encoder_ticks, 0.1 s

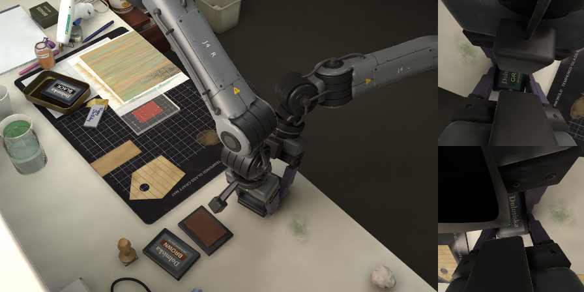R joints 76 16 -125 72 -51 12 -4, 436 -121 18, -23 10 -97, 44 90 -2, 68. L joints 17 6 -68 86 5 -68 39, 397 -102 27, 42 -18 -89, -44 -90 -3, 67. Torso joints 649. Base. Camera 1021 -78 884, -63 -13 -76, -18 98 -2
2913,2227,626,2869,1467,2190,2005,68,2238,2122,1277,3032,2099,1277,2486,67,649,0,0,2048

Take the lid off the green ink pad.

2913,2202,620,2847,1439,2197,2021,55,2272,2120,1221,3031,2137,1246,2488,55,649,0,0,2048
